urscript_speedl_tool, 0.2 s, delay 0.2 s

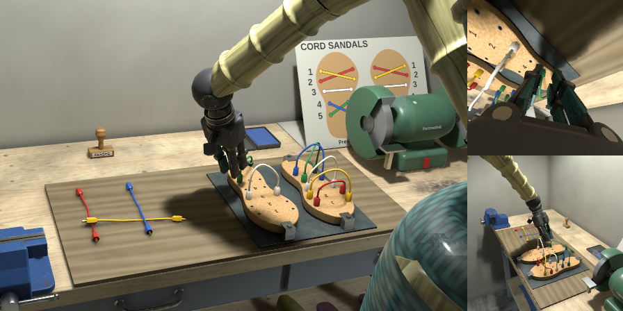R 57 707 1339, 25 91 34, -78 -2 63, 19. Camera 1652, 4 46 89, 100 -8 0

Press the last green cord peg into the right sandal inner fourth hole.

speedl(in_tool([-0.209, 0.030, 0.099, -0.37, 0.05, -0.84]), a=5)
rq_move(193)
